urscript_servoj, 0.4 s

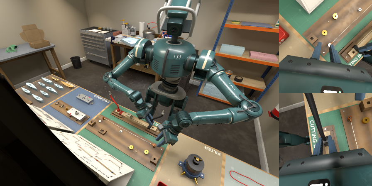R joints 49 31 -76 113 -116 60 -17, 350 36 74, 0 60 -80, 100 0 0, 17. L joints 65 51 -81 109 -109 58 3, 471 138 102, 26 -38 -89, -82 -57 1, 27. Torso joints 489. Base. Camera 857 238 740, -68 -40 -62, -52 86 1
servoj([0.8489, 0.5486, -1.3186, 1.9759, -2.0160, 1.0425, -0.2913]) # right
rq_move(216) # right
servoj([1.1296, 0.8971, -1.4068, 1.9083, -1.9044, 1.0072, 0.0498]) # left
rq_move(193) # left
set_torso([0.489])
set_base([0.000, 0.000, 0.0000])

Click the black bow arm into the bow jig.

servoj([0.8512, 0.5160, -1.3234, 1.9494, -2.0270, 1.0434, -0.2837]) # right
rq_move(255) # right
